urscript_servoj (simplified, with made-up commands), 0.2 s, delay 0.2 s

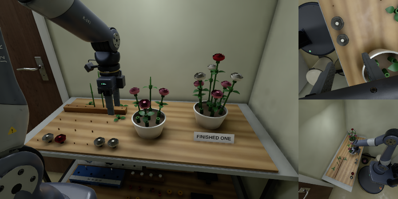R joints 20 20 102 0 61 78, 389 -123 181, -6 2 -100, 99 -14 -6, 54. Torso joints 523. Base. Camera -108 -255 477, 88 1 -48, -1 -100 -4
servoj([0.3554, 0.3518, 1.7877, -0.0042, 1.0627, 1.3619])
rq_move(129)
set_torso([0.523])
set_base([0.000, 0.000, 0.0000])

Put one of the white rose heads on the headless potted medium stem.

servoj([0.3322, 0.4655, 1.9847, 0.0109, 0.6972, 1.2443])
